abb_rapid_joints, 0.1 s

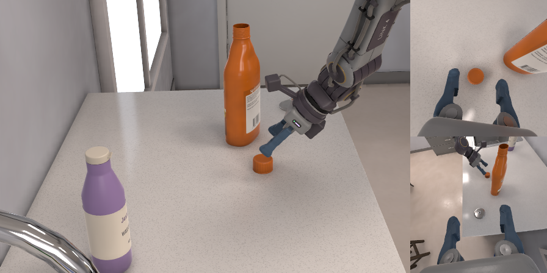R joints 122 58 16 105 -1 -42 51, 350 -219 1186, 1 79 -61, 99 7 10, 72. L joints 70 30 38 90 -13 41 112, 405 165 976, 65 -18 -74, -27 -96 0, 66. Torso joints 768. Base. Camera 480 1166 1511, 5 -89 -46, -100 -3 -4
T_ROB_R: MoveAbsJ [122.1,57.8,15.8,105.4,-0.6,-42.0,50.7], vmax, fine, tool0;
T_ROB_R: g_MoveTo 72.0;
T_ROB_L: MoveAbsJ [69.9,30.3,38.3,90.0,-13.0,40.7,111.6], vmax, fine, tool0;
T_ROB_L: g_MoveTo 65.8;
Set_torso [767.9];
Set_base [0.0,0.0,0.0];

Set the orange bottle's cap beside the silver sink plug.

T_ROB_L: MoveAbsJ [65.5,27.0,38.9,81.4,-13.6,37.3,113.0], vmax, fine, tool0;
Set_base [0.1,0.1,0.0];
